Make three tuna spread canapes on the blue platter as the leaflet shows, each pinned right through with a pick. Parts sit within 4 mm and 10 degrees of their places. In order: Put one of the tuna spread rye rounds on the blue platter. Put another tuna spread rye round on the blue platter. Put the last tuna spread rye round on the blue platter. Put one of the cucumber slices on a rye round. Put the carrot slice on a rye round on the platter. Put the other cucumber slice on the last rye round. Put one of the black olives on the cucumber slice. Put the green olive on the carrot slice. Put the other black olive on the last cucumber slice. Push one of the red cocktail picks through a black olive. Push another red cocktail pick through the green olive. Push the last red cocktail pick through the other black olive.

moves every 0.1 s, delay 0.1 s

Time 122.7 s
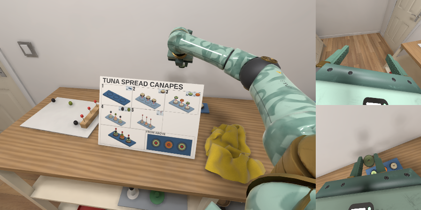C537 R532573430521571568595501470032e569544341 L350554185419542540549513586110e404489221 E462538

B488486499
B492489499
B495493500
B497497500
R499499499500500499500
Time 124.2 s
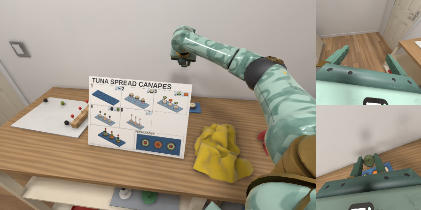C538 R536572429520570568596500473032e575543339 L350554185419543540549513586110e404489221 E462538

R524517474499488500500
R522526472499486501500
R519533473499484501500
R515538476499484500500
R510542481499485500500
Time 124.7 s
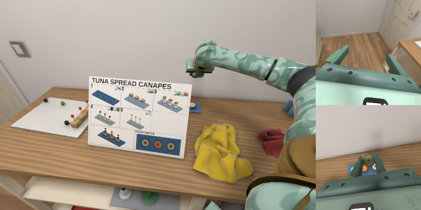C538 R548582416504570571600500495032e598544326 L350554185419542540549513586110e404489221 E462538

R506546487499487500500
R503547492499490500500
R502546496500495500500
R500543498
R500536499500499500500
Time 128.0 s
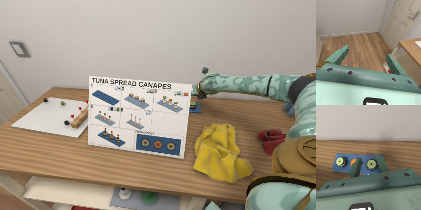C538 R549608418488570570599500516036e598548326 L350554185419542540549513586110e404489221 E462538

R486457504500496500500
R481459505500497500500
R475465506500497500500e488495510
R471472508500497500500e483495513
R472483508501498500500
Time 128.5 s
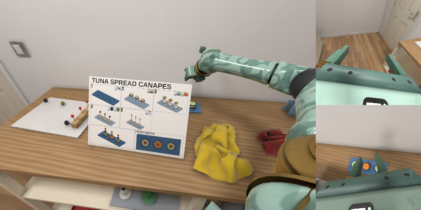C538 R540586420484571569597500523036e596545327 L350554185419542540549513586110e404489221 E462538

R475494506
R482500505
R488503503
hold
hold
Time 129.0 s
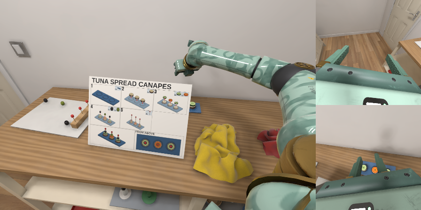C538 R529583424482570569597500525036e588545333 L350554185419543540549513586110e404489221 E462538

hold
hold
B502502500
B504504500
B506506500
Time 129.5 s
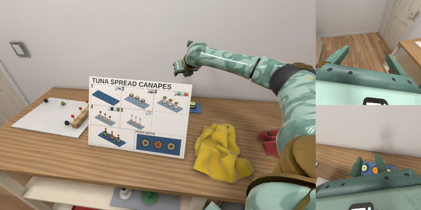C537 R528583424482570569597500525036e588545333 L350554185419542540549513586110e404489221 E462538

B508508500
R499499500 B510511500
B513513500
B515514500
R499500500 B516516500
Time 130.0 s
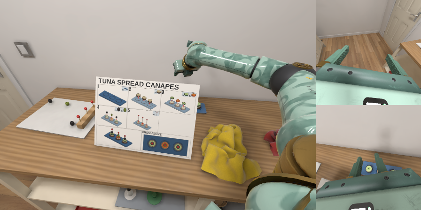C537 R528583424482570569597500525036e587545333 L350554185419542540549513586110e404489221 E462538

B518518500
B520520500
B521522501
B523523501
B525524500
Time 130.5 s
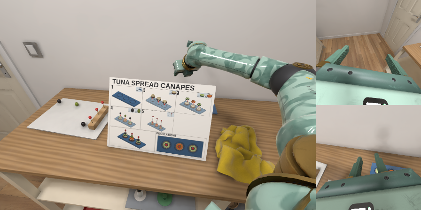C538 R528583424482570569597500525036e589545333 L350554185419542540549513586110e406489220 E462538

B526526500
B527527500
B528528500
B529529500
B530530500
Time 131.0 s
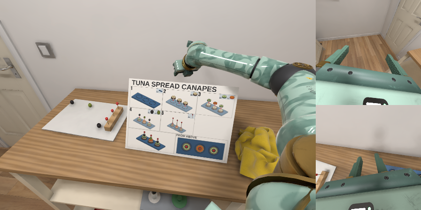C537 R528583424482570569597500525036e590545333 L350554185419542540549513586110e406489220 E462538

B530531501
B531531501
B532531500
B532532500
B531532500
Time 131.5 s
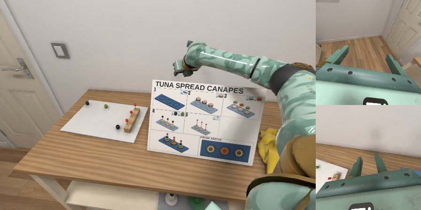C538 R528583424482570569597500525036e590545333 L350554185419542540549513586110e407489220 E462538

B531532500
B531532501
B531531501
B531530500
B530530500
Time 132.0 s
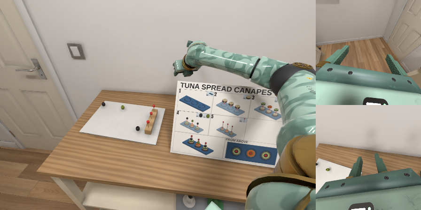C537 R528583424482570569597500525036e590545333 L350554185419543540549513586110e407489220 E462538

B529530500
B529529500
B528527500
B526526501
B524525501
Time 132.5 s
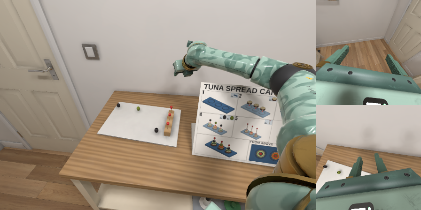C538 R528583424482570569597499525036e590545333 L350554185419543540549513586110e406489220 E462538

B523523500
B522522500
B520520500
B519518500
B517517500
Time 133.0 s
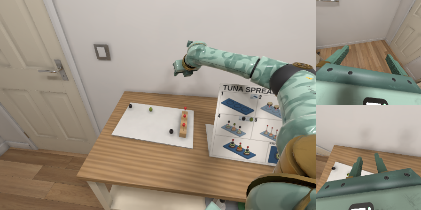C538 R528583424482570569597499525036e589545333 L350554185419543540549513586110e406489220 E462538

B515515500
B513513500
B511511500
B508509500
B506507500
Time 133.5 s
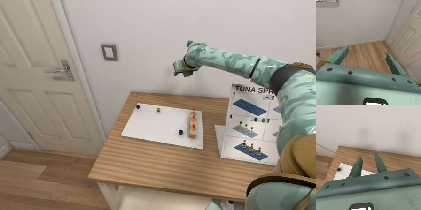C538 R528583424482570569597500525036e588545333 L350554185419543540549513586110e405489221 E462538

B505504500
B503502500
hold
hold
hold
